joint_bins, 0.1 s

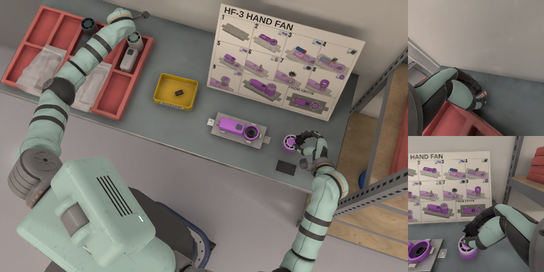R joints 29 38 0 96 83 -74 56, 580 -244 103, 8 72 -69, 99 -12 -1, 30, tips 13 16 104, 17 59 105, 4 59 105. L joints 51 45 -24 57 43 -85 113, 654 478 18, 24 -8 -97, -31 -95 0, 20, tips 13 -23 104, 18 -56 105, 3 -56 105. Torso joints 220. Base. Camera 146 -215 1263, 24 18 -95, 56 -83 -2

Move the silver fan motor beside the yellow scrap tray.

128 128 128 128 128 128 128 49 128 128 128 128 128 128 128 128 128 128 128 128 128 128 128 128 38 128 127 128 128 129 128 128 129 128 128 128 128 128
